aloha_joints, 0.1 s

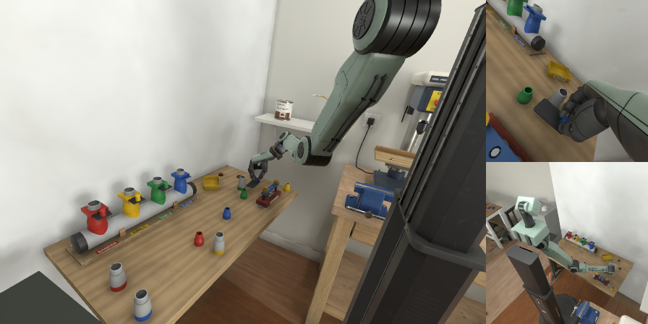R joints 62 27 58 35 -71 -73, 461 -462 70, 0 -1 -100, 100 6 0, 6, tips 20 44 149, 30 70 150, 8 68 150, -14 49 73. Torso joints 799. Base. Camera 120 588 610, 35 -85 -38, -90 -41 10
[1.084, 0.466, 1.016, 0.620, -1.241, -1.282, 0.05, 0.020, 0.044, 0.149, 0.030, 0.070, 0.150, 0.008, 0.068, 0.150, -0.014, 0.049, 0.073, 0.799, 0.000, 0.000, 0.000]

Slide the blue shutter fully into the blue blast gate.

[1.067, 0.394, 1.201, 0.577, -1.281, -1.125, 0.00, 0.021, 0.054, 0.146, 0.030, 0.065, 0.148, 0.008, 0.064, 0.149, -0.014, 0.050, 0.070, 0.799, 0.000, 0.000, 0.000]
